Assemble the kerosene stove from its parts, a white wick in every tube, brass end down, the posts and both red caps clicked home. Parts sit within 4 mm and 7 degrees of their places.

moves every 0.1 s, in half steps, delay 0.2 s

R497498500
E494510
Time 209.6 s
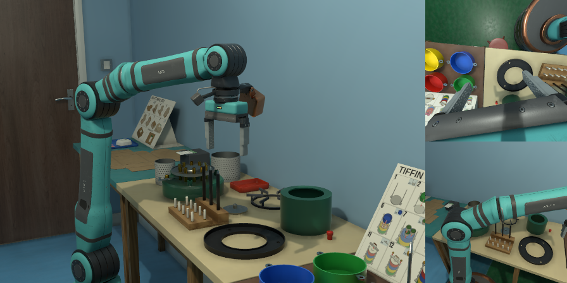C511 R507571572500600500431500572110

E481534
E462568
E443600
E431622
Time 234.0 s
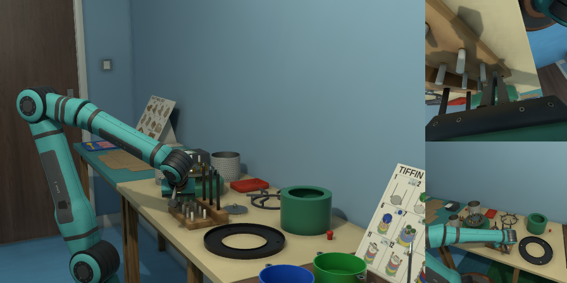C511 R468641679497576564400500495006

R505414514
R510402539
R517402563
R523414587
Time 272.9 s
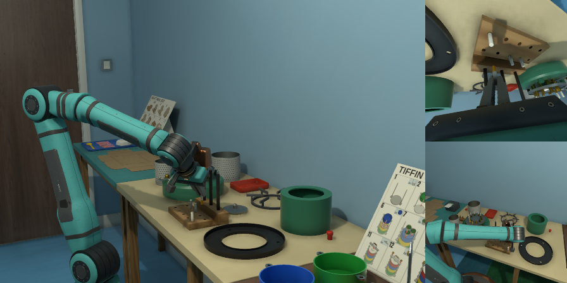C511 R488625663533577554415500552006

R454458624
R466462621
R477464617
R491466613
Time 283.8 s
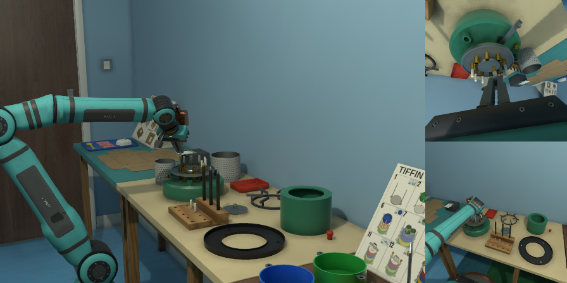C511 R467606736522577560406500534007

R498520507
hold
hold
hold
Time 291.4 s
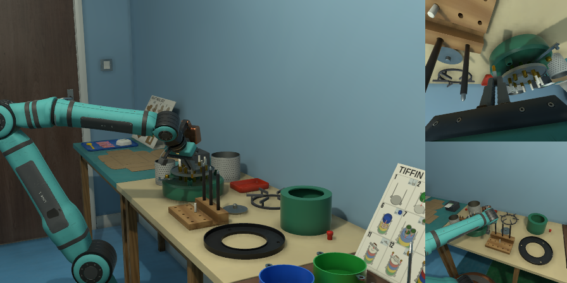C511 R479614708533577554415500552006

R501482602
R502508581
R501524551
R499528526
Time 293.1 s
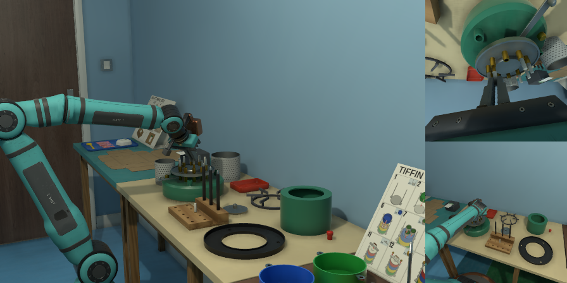C511 R480614734533577555414500552006

R499512498
R499512498
R499512498
R499512498
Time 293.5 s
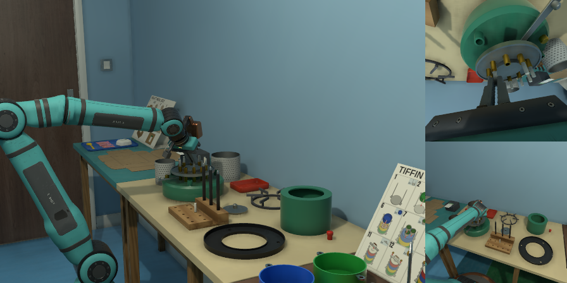C511 R480617734533576555414500552006

R500510500
hold
hold
R499500498500500500515
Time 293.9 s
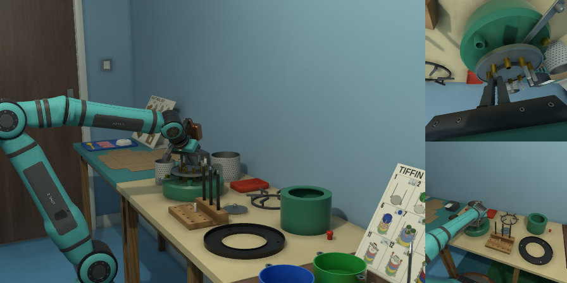C511 R480619734533577555414500552006

hold
hold
hold
hold
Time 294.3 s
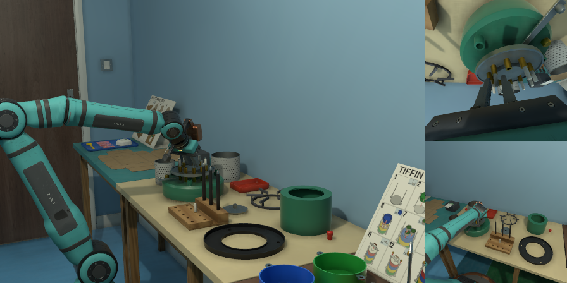C511 R480619734533577555414500552021

R500488500
R500472500
R499452491500498500500
R499436479500496500500
R500432453500492500500
R502438425500486500500
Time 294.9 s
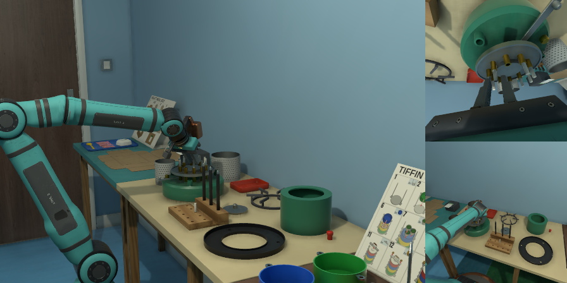C511 R480614733533577555414500551021

R504450403500482500500
R505464392500480500500
R504472390500478500500
R504480387500478500500
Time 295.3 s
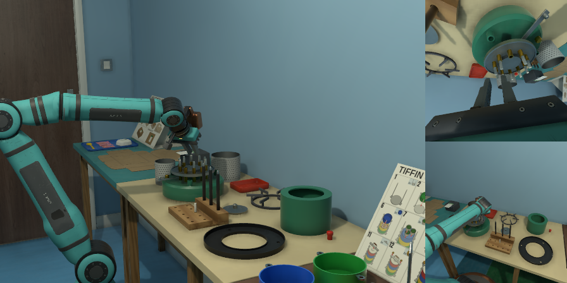C511 R480605723529577557411500546021

R506484384500478500500
R506494379500476500500
R505510373498476501500
R506540374498476501500
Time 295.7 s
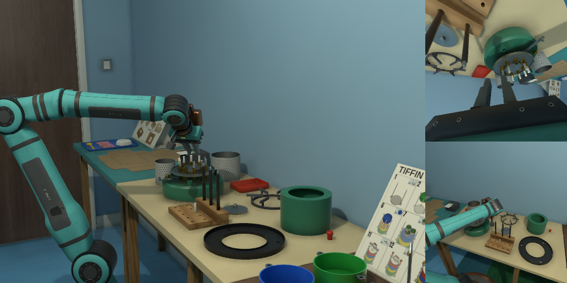C511 R481601702521576561405500532021

R505570386498478501500
R502596409499482502500
R500614434498488502500
R500614457498492500500
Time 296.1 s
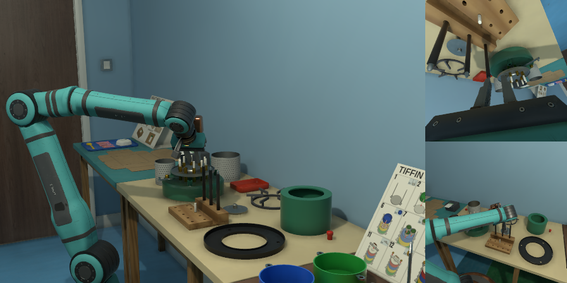C511 R482605684514576563402501521021

R498604476
R498582488
R497558494
R497534496
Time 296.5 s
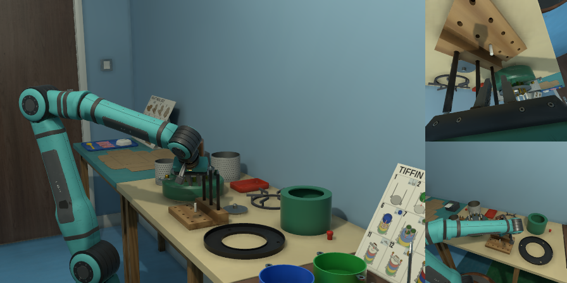C511 R483624675510576564401500515021

hold
R498504498
hold
hold
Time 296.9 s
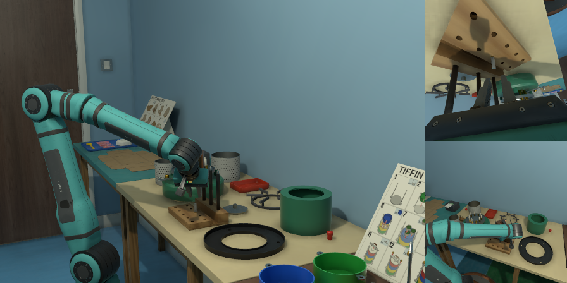C511 R483632675510577564401500515021

R500510498
R500524498
R500538498
R498544498
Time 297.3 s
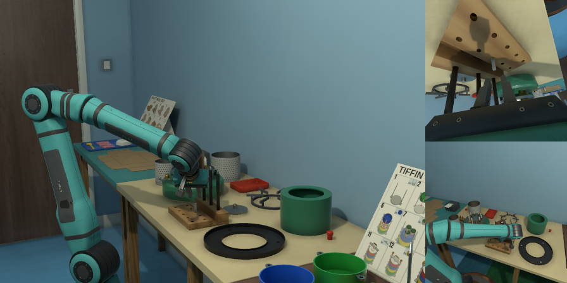C511 R483633675510577563401500515021

R498540498
R498528498500498500500
R498516500
hold
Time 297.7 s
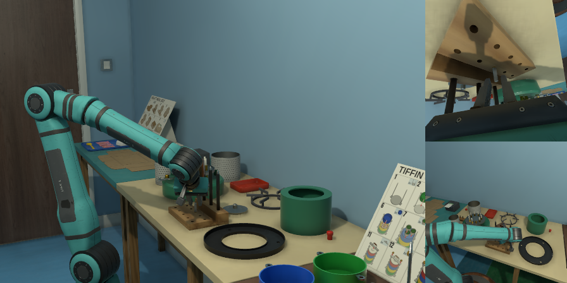C511 R483640675510577564401500515021

hold
hold
R498498498500500500478
hold
hold
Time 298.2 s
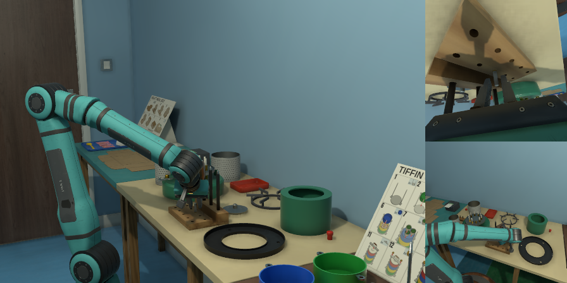C511 R483642675509577564401500514021

hold
R500490498
R500478498
R500454498
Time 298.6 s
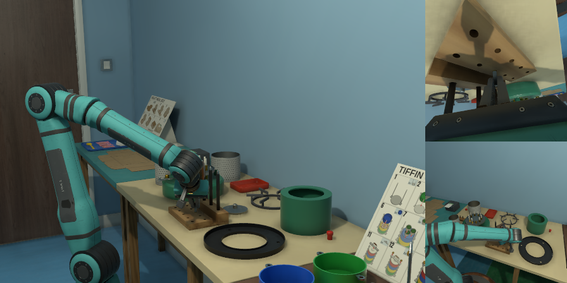C511 R483642675509577564401500514006

R498426498
R495406509
R492398527
R488404556502500500500
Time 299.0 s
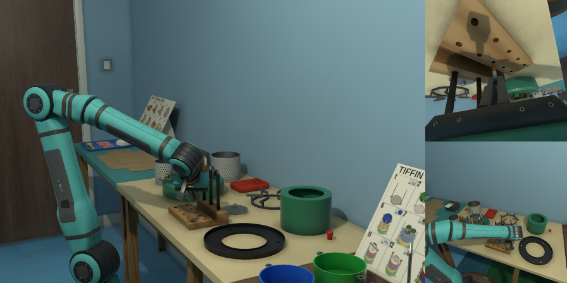C511 R483631675509577563401500514006

R483418583
R478432604
R478444614
R477450620
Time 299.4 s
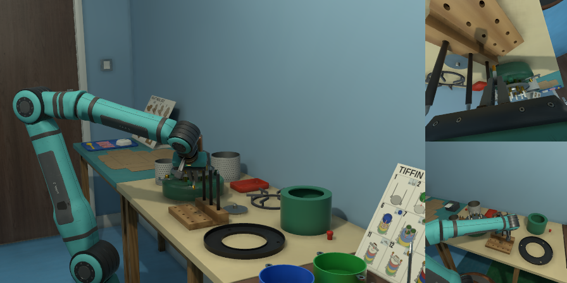C511 R481618685509577563401500514006

R477456622
R475458625
R475462625
R475468623
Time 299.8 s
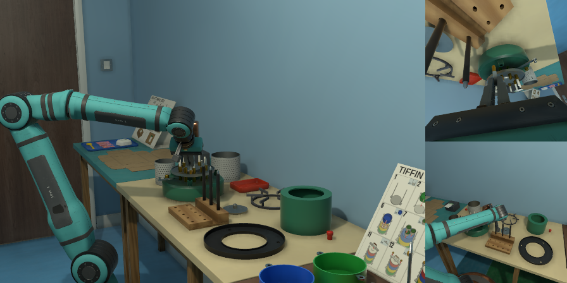C511 R477609708509577563401500514006

R476480618
R479498606
R484518585
R490530556
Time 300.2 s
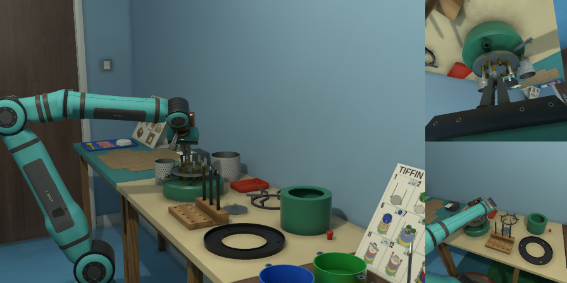C511 R473605726509577563401500514006

R494534531
R498526512
hold
hold
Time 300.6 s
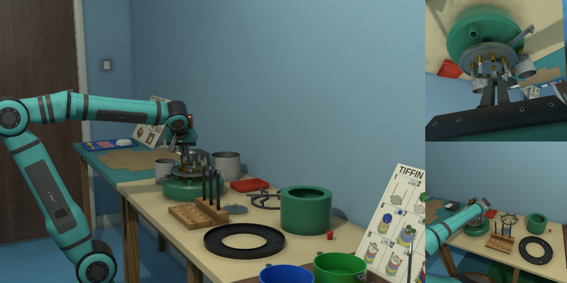C511 R472610735509576564401500514006

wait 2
R500502500
R498506500
R498510500
R498512500
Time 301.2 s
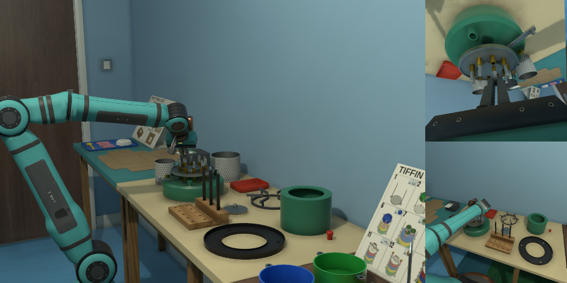C511 R472612735509576564401500514006

R500512500498500500500
R500512498
R500512498
R498514498
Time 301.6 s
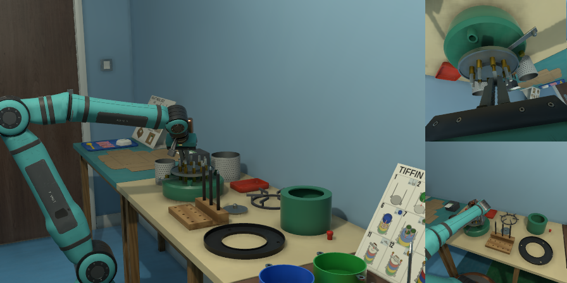C511 R472614736509576564401500514006

R498514498
R498514498
R500512500
R500512500
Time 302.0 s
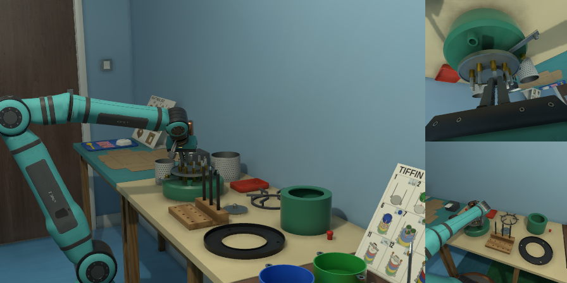C511 R472616736509577563401500514006

R500510500
hold
hold
hold
